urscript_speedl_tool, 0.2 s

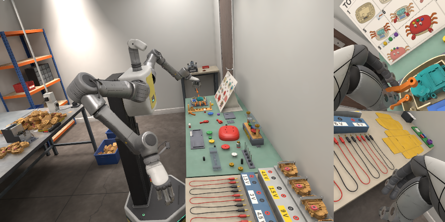R -94 637 647, 0 100 0, 36 0 -93, 22, tips 15 31 134, 26 70 136, 7 70 135, -11 43 71. L 212 678 2099, 3 99 13, -100 3 -4, 6, tips 16 -38 134, 26 -59 136, 7 -60 135, -11 -46 60. Base. Camera 807, -6 38 92, 99 15 0

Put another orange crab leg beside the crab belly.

speedl(in_tool([0.000, -0.002, -0.001, 0.00, 0.00, 0.00]), a=5) # right
rq_move(199) # right
set_thumb([0.000, 0.000, 0.000]) # right
set_index([0.000, 0.000, 0.000]) # right
set_middle([0.000, 0.000, 0.000]) # right
set_ring([0.000, 0.000, 0.000]) # right
speedl(in_tool([-0.156, 0.042, 0.171, -0.07, -0.08, -0.60]), a=5) # left
rq_move(255) # left
set_thumb([0.000, 0.000, 0.000]) # left
set_index([0.000, 0.000, 0.000]) # left
set_middle([0.000, 0.000, 0.000]) # left
set_ring([0.000, 0.000, 0.000]) # left
set_base([0.000, 0.000, 0.00])
